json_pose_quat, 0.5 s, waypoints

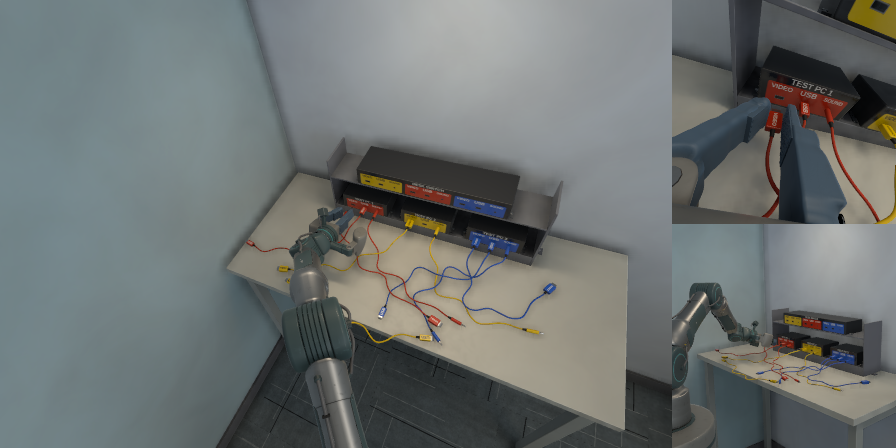R 816 390 72, 93 -8 -35, -9 -100 0, 19. Base. Camera 151 27 945, 54 34 -77, 38 -91 -13
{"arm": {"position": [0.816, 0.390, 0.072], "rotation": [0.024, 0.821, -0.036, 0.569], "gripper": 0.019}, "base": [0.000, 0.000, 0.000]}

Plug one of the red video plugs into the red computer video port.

{"arm": {"position": [0.816, 0.390, 0.071], "gripper": 0.000}}
